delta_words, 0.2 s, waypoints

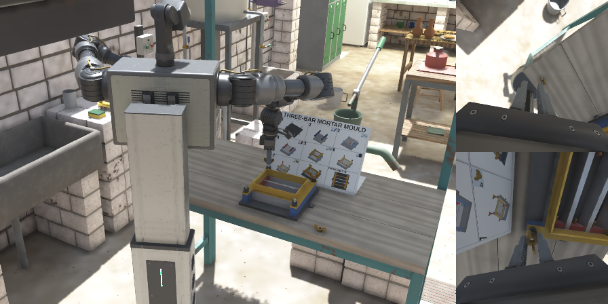R 192 967 1930, 0 100 0, -13 0 -99, 21. L -372 859 1967, 0 100 0, 98 0 22, 20. Base. Camera 1933, 0 43 90, 100 -1 0

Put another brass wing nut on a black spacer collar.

R down 6 close 21 L right 0 B500500500
